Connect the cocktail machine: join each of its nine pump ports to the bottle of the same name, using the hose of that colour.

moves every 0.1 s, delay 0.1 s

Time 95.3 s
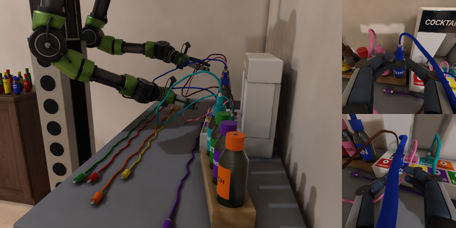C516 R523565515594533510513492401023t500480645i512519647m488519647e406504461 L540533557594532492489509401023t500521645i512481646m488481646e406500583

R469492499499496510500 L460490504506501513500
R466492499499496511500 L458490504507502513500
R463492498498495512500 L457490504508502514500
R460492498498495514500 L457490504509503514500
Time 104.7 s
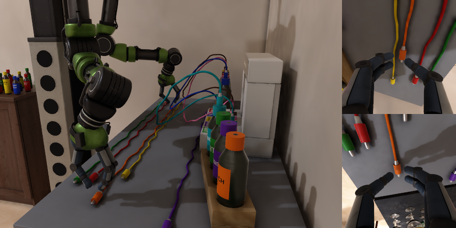C516 R455582392509599488597488477022t500480645i512519647m488519647e429511471 L502581596525597505405523522023t500521645i512481646m488481646e421508578

hold
hold
hold
L499500501
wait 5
R499503502500499501500 L497510498501500504500
R500507503500498502500 L495519495502500508500
R500510504500497502500 L496524495503500512500
R500512504500497502500 L498522497503500513500
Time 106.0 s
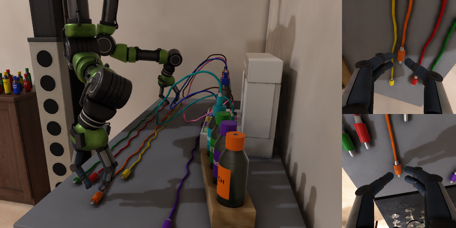C516 R455583392509599488597489478022t500480645i512519647m488519647e429511471 L502584595522597506404520522023t500521645i512481646m488481646e422509579

R500514503500496503500 L497515500502500511500
R499517502500496504500 L495509501
R500516501 L495505501
R499514501 L498505500
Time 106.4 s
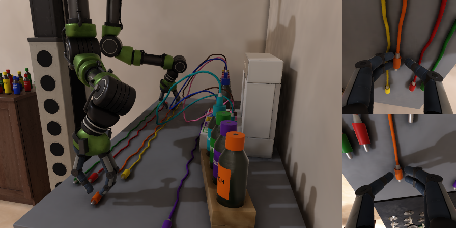C516 R455587393506599488598492482022t500480645i512519647m488519647e429511470 L501589595510599508403508522023t500521645i512481646m488480646e429510580

R499509500 Lm500501500
R499505500
hold
hold
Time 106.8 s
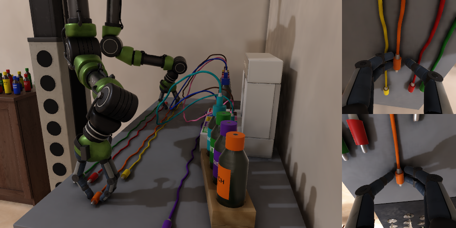C516 R455590393504599488598494483022t500480645i512519647m488519647e430511469 L500590595509599508403507522023t500520645i512481646m488481646e430510580

hold
Rt500503501i500495500m500495500 Lt500496500i500504500m500499500
R500503500 L500503500
Rt500504501i500495500m500495500 Li500504500
Rt500505500i500494500m500495500 L501503500t500496500i500504500
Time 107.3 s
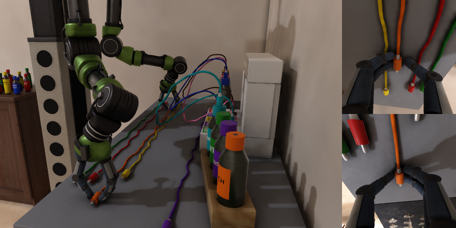C516 R455590393504599488598494483018t500481645i512516647m488516647e430511469 L500590595509599508403506522020t500519645i512483646m488480646e430510580

Rt500505500i500495500m500495500 Li500504500
Rt500501500i500494500m500500499 Lt500496500i500504500
Rt500505498i500497498m500497498 Li500499500
Rt500509496i500494497m500493497 Lt500498499i500502499m500502499
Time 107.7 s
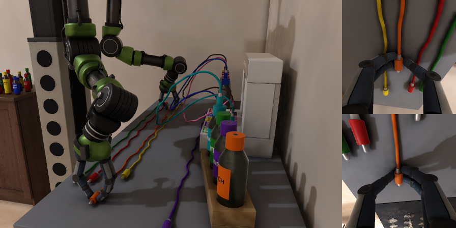C516 R455590393504599488598494483013t500483646i512513647m488514647e430511469 L500590595508599508403506522016t500516645i512486647m488480646e430510580

Rt500513495i500492496m500491497 Lt500495498i500506498m500506499
Rm500491497 Lt500491496i500510496m500509497
R500498501500500499500 L500497500500500498500
R500493502500500498500 L499492499499500496500t500491497i500509497
